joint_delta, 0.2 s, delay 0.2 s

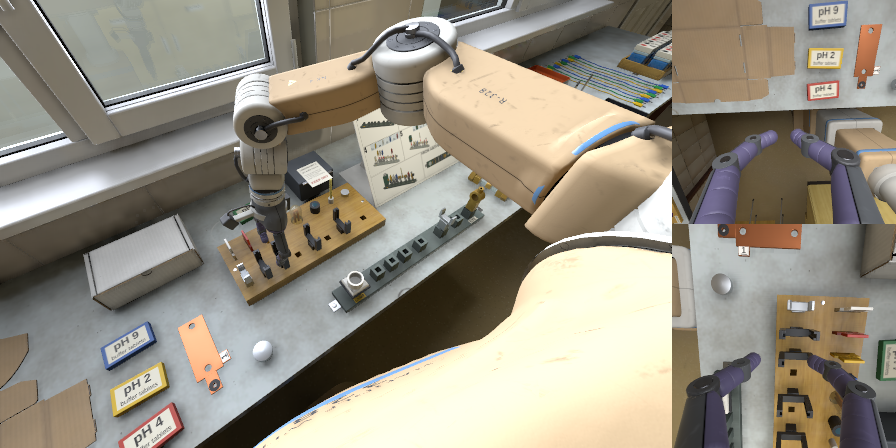R joints 91 14 -106 76 -67 8 154, 437 -132 139, -1 14 -99, 100 0 -1, 54, tips 0 -35 146, 0 35 146. L joints 115 58 -107 137 -84 13 -102, 274 329 248, -2 0 -100, 0 -100 0, 14, tips 0 16 146, 0 -15 147. Torso joints 588. Base. Head -35 51. Camera 80 -43 652, 51 -36 -78, -58 -82 0

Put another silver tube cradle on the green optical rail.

R461339449278554561466501t500499500i500500500 L505499503501498507502501t500500500i500500500 T497 B500500500
